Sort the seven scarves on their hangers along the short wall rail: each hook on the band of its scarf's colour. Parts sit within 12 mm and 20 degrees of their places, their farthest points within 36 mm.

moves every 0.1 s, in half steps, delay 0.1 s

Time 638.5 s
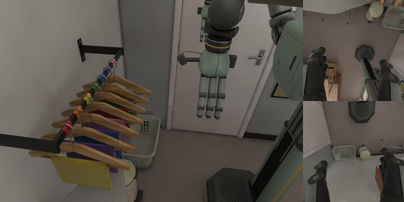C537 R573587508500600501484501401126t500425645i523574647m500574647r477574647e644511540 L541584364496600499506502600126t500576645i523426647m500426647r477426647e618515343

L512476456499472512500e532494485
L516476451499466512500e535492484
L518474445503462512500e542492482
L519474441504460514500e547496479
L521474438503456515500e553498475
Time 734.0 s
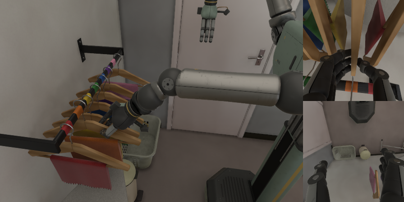C537 R573587508500600501484501401126t500425645i523574647m500574647r477574647e644511540 L460624368431571516482505402006t500514644i523490646m500491646r477491647e583563339

L493518502
L495518503
L495520503500502503500
L495520503
L496516502
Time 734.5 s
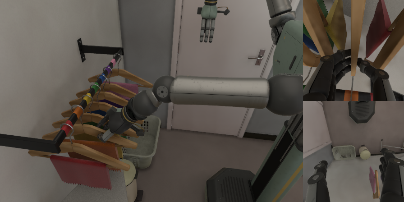C537 R573587508500600501484501401126t500425645i523574647m500574647r477574647e644511540 L457630368431571517481505402006t500514644i523490646m500491646r477491647e581567342

L498514503500500500500t500485494i500507498m500510496r500510496
L500508503t500497499i500501499m500502499r500502499
L503502502t500501500i500499500m500499500r500499500
hold
Lt500500499m500499500r500499500
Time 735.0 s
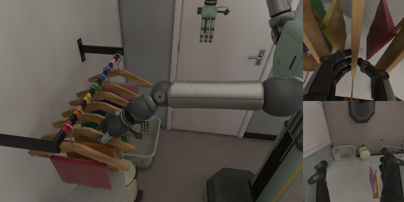C537 R573587508500600501484501401126t500425645i523574647m500574647r477574647e644511540 L456633368431571517481505402010t500516645i523488646m500489647r477489647e580568343

Lt500500499i500499500r500499500
Lt500504500i500496500m500496500r500496500
Lt500509500i500491500m500490500r500490500
Lt500511500i500490500m500489500r500488500
Lt500507500i500492500r500491500
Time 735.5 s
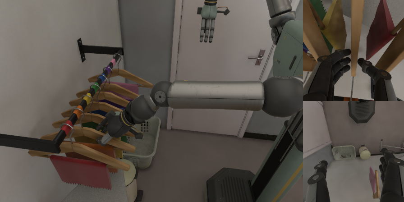C537 R573587508500600501484501401126t500425645i523574647m500574647r477574647e644511540 L456633368431571517481505402024t500523645i523481646m500481647r477481647e580568343

Lt500502500
L506496499
hold
L506496499
hold
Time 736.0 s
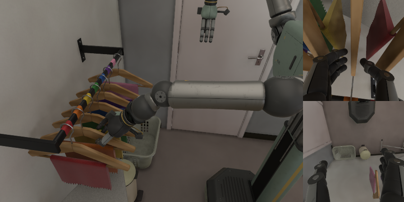C537 R573587508500600501484501401126t500425645i523574647m500574647r477574647e644511540 L456633368431571517481505402031t500525645i523477646m500477647r477477647e580568342

hold
L516478500
L528456500
L540434501e524462476
L548426513e527454478
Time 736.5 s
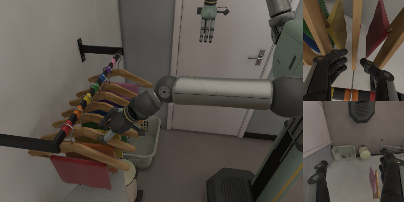C537 R573587508500600501484501401126t500425645i523574647m500574647r477574647e644511540 L461625368431570517481505402031t500525645i523477646m500477647r477477647e584563337

L543446549
L529476586
L518492609
L516498615
L517500610500498500500
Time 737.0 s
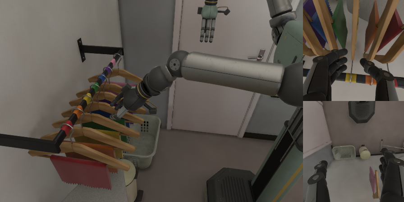C537 R573587508500600501484501401126t500425645i523574647m500574647r477574647e644511540 L469617390431571517481505402031t500525645i523477646m500477647r477477647e583557341

L520498607e471488559
L521496606e472486565
L521494609e473490570
L520500607e473498573
L517500608e474500579
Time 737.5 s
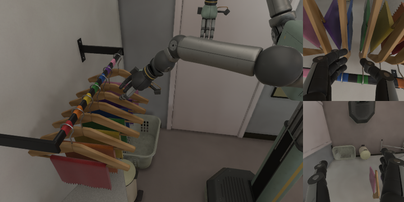C537 R574587508500600501484501401126t500425645i523574647m500574647r477574647e644511540 L473617420431570516482505402031t500525645i523477646m500477647r477477647e577554358

L517498608e477498584
L518498609e481500589
L519498605e484502592
L520498607
L518496606500498500500
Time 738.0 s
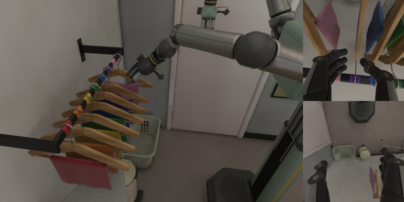C537 R573587508500600501484501401126t500425645i523574647m500574647r477574647e644511540 L477617450431571516482505402031t500525645i523477646m500477647r477477647e573554381

L517498605
L513504602
L509510591
L505510571
L502510545
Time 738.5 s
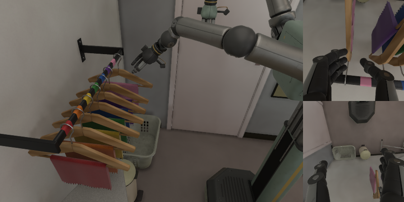C537 R573587509500600501484501401126t500425645i523574647m500574647r477574647e644511540 L480620476432571515483505402031t500525645i523477646m500477647r477477647e575559406

L501504521
hold
hold
hold
hold
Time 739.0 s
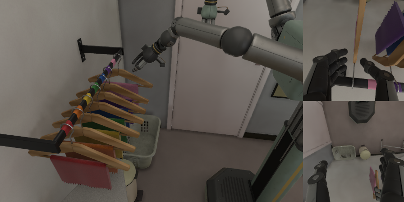C537 R574587508500600501484501401126t500425645i523574647m500574647r477574647e644511540 L480620479431571516483505402031t500525645i523477646m500477647r477477647e575560410

hold
L501498496
L501500493
hold
hold
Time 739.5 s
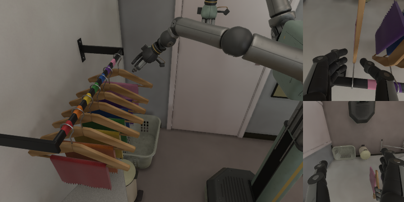C537 R574587509500600501484501401126t500425645i523574647m500574647r477574647e644511540 L479621479431571516483505402031t500525645i523477646m500477647r477477647e575560410

hold
hold
L494512498
L484530498t500499500i500501500m500502500r500502500
L480540500t500495500i500504500m500506500r500506500
L479538501
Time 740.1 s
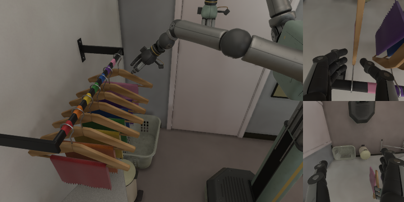C537 R574587509500600501484501401126t500425645i523574647m500574647r477574647e644511540 L477625479431571515483505402030t500525645i523477646m500478647r477477647e575565413

L482532501i500504500m500506499r500506499
L486524499t500495500i500504500m500506499r500506499
L494516498i500504500m500505500r500505500
L498508496t500496500i500504500m500504500r500504500
Lt500496500i500504500m500504500r500504500
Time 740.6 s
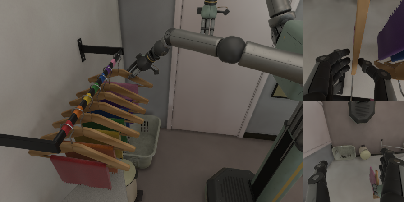C537 R574587509500600501484501401126t500425645i523574647m500574647r477574647e644511540 L472633480431571515483505402015t500518645i523483646m500486646r477486646e576571418

Lt500496500i500504500m500505500r500505500
Lt500496500i500504500m500505500
Lt500501500i500504500m500499500r500502500
Li500504501m500499500r500499500
Li500502500
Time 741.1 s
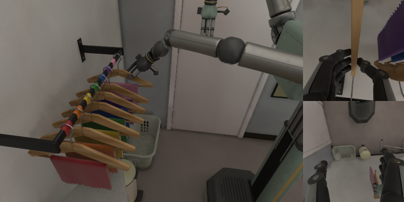C537 R573587509500600501484501401126t500425645i523574647m500574647r477574647e644511540 L472633480431571515483505402010t500517645i523488647m500489647r477489647e576572418

Lt500488496i500504498m500507498r500506498
Lt500478490i500508495m500512495r500512495
Lt500472485i500512494m500516493r500515493
L504496495t500474486
L505488494r500514494
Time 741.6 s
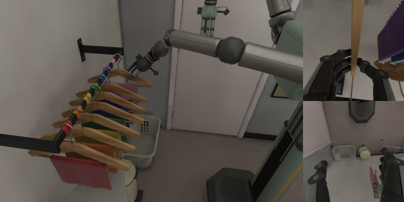C537 R574587509500600501484501401126t500425645i523574647m500574647r477574647e644511540 L472633480431571515483505402006t500514644i523490646m500490646r477491646e576571418

L507478488
L505480471e494478472
L502488453
L497492442
L496496438
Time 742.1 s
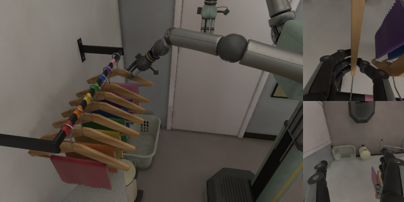C537 R574587509500600501484501401126t500425645i523574647m500574647r477574647e644511540 L472630473431571515483505402006t500514644i523490646m500490646r477490647e573566408

L495500442
L496504451
L498508470
L500512487t500481491i500509496m500511495r500511495
L501512498t500493498i500503499m500504499r500504499
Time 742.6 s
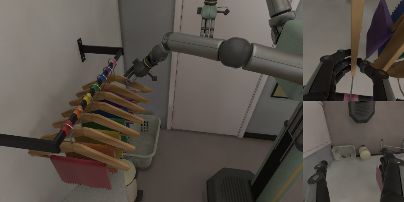C537 R573587508500600501484501401126t500425645i523574647m500574647r477574647e644511540 L469632461431571516483505402006t500514644i523490646m500490646r477490647e571566398

L503504500t500501500i500499500m500499500r500499500
hold
Lm500499500r500499500
Lt500500499i500499500r500499500
L502500497t500502500i500497500m500497500r500497500
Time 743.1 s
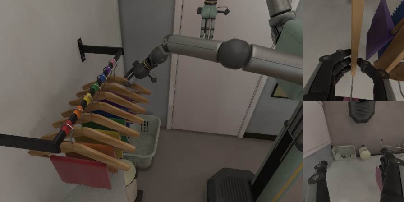C537 R574587509500600501484501401126t500425645i523574647m500574647r477574647e644511540 L469633461431571516483505402010t500516645i523488646m500488647r477489647e571566398

Lt500507500i500492500m500491500r500491500
Lt500512500i500490500m500488499r500488499
L504496498t500509501m500491500r500491500
L514482496t500504500
L523464493i500497500r500498500
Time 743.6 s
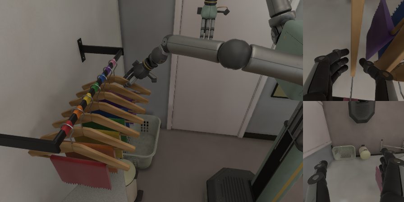C537 R573587509500600501484501401126t500425645i523574647m500574647r477574647e644511540 L470633461431571515483505402030t500525645i523479646m500478646r477478647e571565397

L535448492
L549438490e510452472
L567440486
L584452484t500502500i500498500m500498500r500498500
L592468483t500505500i500495500m500494500r500495500
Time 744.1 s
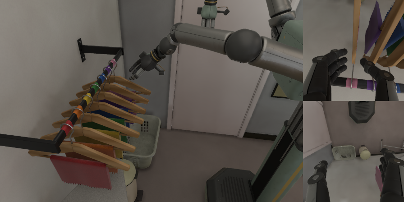C537 R574587509500600501484501401126t500425645i523574647m500574647r477574647e644511540 L482619459431571516483505402031t500525645i523476646m500477647r477477647e573553385

L596480482t500508500i500492500m500491500r500491500e513468457
L598486483t500511500i500489500m500489500r500489500
L596486484t500511500i500490500m500490500r500489500
L591488485m500493500r500493500
L582490486
